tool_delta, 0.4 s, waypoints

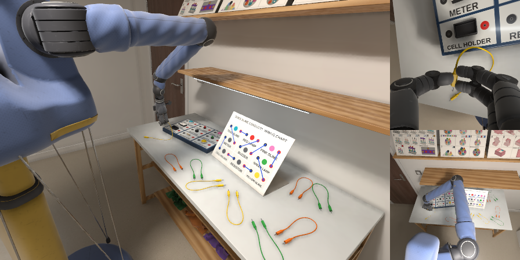R -233 584 1374, -3 96 28, 52 26 -82, 2, tips 0 -14 158, 15 11 160, -15 11 160. Base. Camera 691, 1 42 91, 100 -1 0

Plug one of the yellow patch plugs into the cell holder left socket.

R539470495524523446498t500505497i500496498m500496498 B500500500
